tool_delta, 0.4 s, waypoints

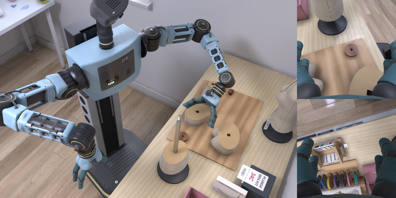R -207 943 504, 0 100 0, 75 0 66, 112, tips 19 -66 131, 19 66 131, -19 66 131, -19 -66 131. L 232 1050 850, -62 57 -53, -65 1 76, 112, tips 19 80 122, 19 -80 122, -19 -80 122, -19 80 122. Base. Camera 1996, 0 74 68, 100 0 0

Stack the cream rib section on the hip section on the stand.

R500500500500500500500 L412545407475500517500t500500500i500500500m500500500 B500500500
